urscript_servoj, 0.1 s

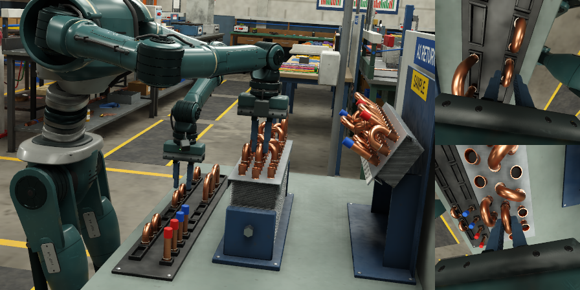R joints 82 32 -83 89 -97 93 -33, 503 -137 232, 0 0 -100, 100 0 0, 15. L joints 74 36 -121 124 -126 66 9, 269 130 45, 0 0 -100, -100 0 0, 25. Torso joints 484. Base. Camera 626 -1542 536, -15 97 -21, 98 17 6
servoj([1.4242, 0.5567, -1.4462, 1.5556, -1.6986, 1.6144, -0.5829]) # right
rq_move(220) # right
servoj([1.2926, 0.6287, -2.1175, 2.1624, -2.1996, 1.1576, 0.1605]) # left
rq_move(197) # left
set_torso([0.484])
set_base([0.000, 0.000, 0.0000])

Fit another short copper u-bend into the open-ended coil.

servoj([1.4109, 0.5564, -1.4536, 1.5530, -1.7093, 1.5992, -0.5848]) # right
rq_move(255) # right
servoj([1.2903, 0.6199, -2.1329, 2.1477, -2.2089, 1.1412, 0.1655]) # left
rq_move(204) # left
